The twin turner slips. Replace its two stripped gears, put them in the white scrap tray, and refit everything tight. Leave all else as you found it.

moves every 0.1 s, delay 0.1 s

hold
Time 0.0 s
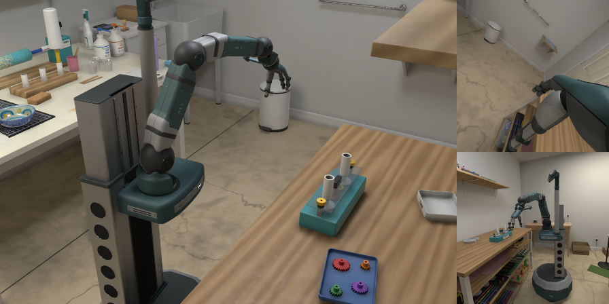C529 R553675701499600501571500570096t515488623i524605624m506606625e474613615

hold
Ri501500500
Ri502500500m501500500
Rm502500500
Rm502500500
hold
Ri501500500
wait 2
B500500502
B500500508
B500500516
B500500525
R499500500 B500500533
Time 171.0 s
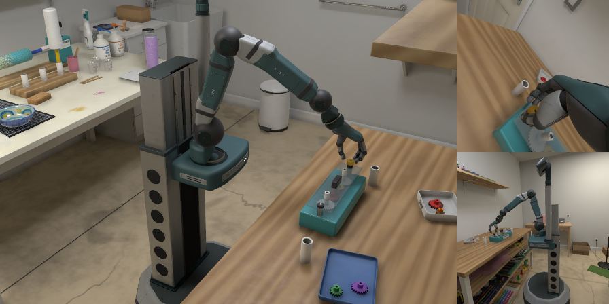C529 R609701610501600500597499476027t517530624i524570626m506575627e505606631

R498501487500503501500m500493498
R497501487500503500500m500491498
R496501488500503500500m500491498
R494500488500503500500m500492498
R493501489500503501500i498495499
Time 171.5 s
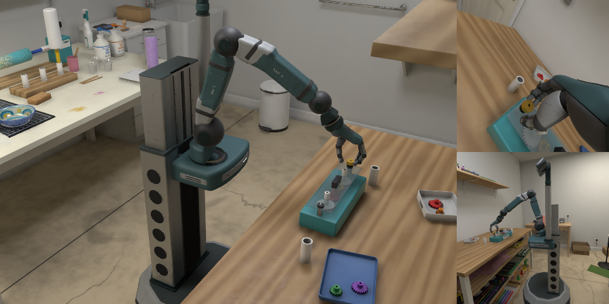C529 R608701605501600500596499472032t515525625i525574626m507569625e505606631

R492501492500502501500i498493499m500499500
R496501495i498491499m500503501
R503500497i499490498m500504501
R511500499i499489498
R518500501500499500500
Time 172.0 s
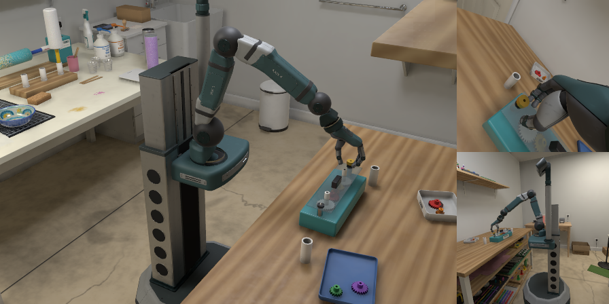C529 R607702602500600500595500470030t515524625i523570625m507568625e504606630

R518500504500498500500i500495499
R511500506500498500500i501502501
R504500508500498499500i501505501
R502500511500498499500
R503500511500498500500t505506499
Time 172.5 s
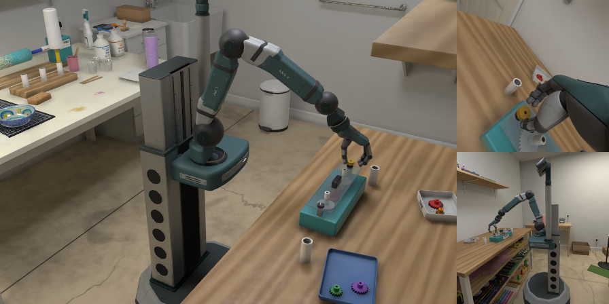C529 R612702604500600500596500473034t511519625i524567625m507569625e509607630

R507500509500498500500t506508499
R509500507t505509499
R509500504500499500500t504511498
R501500504
R488499506500499499500t500510498
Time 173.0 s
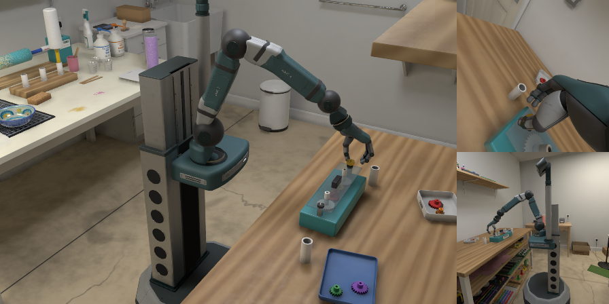C529 R615702608499600500597501476032t519522625i524569625m507569625e511607630

R480499506t498507499
R480500503500500500500t497500500
R488501497500501501500t497496501
R495501491500503501500t498495501
R498501487t499496501m499493499
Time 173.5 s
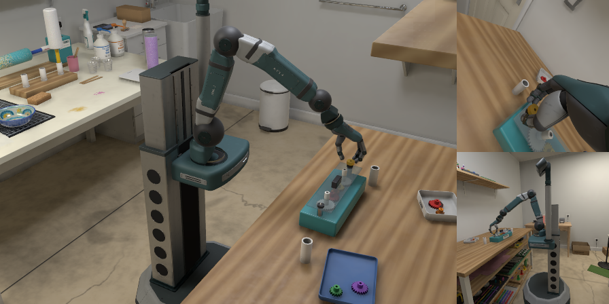C529 R608701609500600499597500476030t516527624i524569625m508576626e504606632

R497501486500503500500m498491498
R496501488500503500500m498491498
R494500489500503501500m499493498
R492501489500503501500
R492501492i498493499m501500500
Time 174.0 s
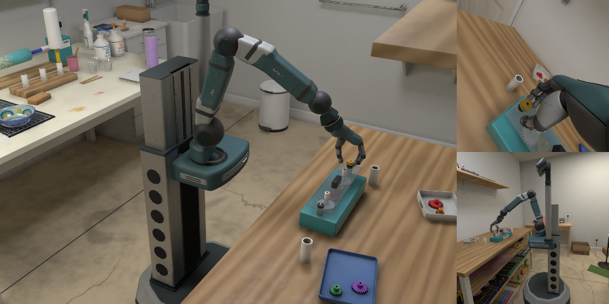C529 R607701604500600500596500471031t515524624i525575626m506567625e504606631

R497501495i498491499m501503501
R507500497i498489499
R511500498i499489499
Ri500492498m500501500
Ri500497499
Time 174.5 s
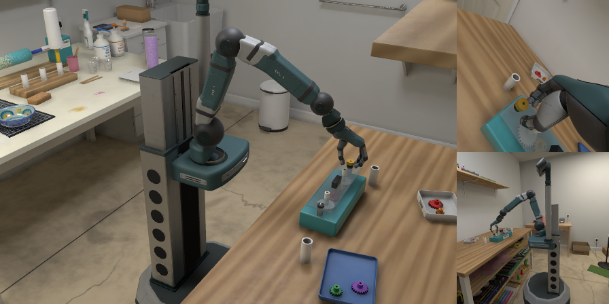C529 R609702602500600500595500470028t515524624i523566625m507569625e506606630

Ri501502500
Ri501503500
R504500501500500500500i501504500
R510501502500499500500
R512502504i500502501
R508501506500498500500
